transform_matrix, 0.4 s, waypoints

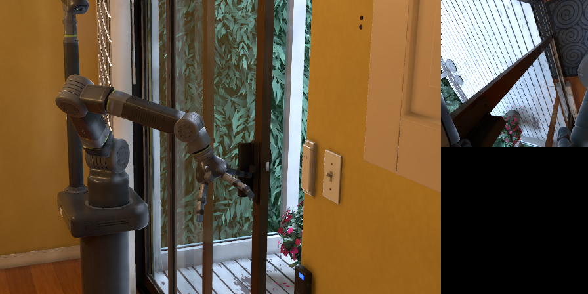R 268 -469 959, 41 -19 -89, -28 90 -32, 150, tips 0 -113 127, 115 0 129, 0 113 129, -124 11 118. Camera -470 -2193 1585, 37 90 -24, 93 -38 1
matrix: -0.865 -0.281 0.415 0.268 -0.385 0.903 -0.190 -0.469 -0.321 -0.325 -0.890 0.959; gripper: 0.150; thumb: 0.000 -0.113 0.127; index: 0.115 0.000 0.129; middle: 0.000 0.113 0.129; ring: -0.124 0.011 0.118

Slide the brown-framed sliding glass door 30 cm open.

matrix: -0.846 -0.315 0.431 0.271 -0.427 0.884 -0.191 -0.464 -0.321 -0.345 -0.882 0.960; thumb: 0.000 -0.114 0.127; middle: 0.000 0.114 0.129; ring: -0.126 0.009 0.111
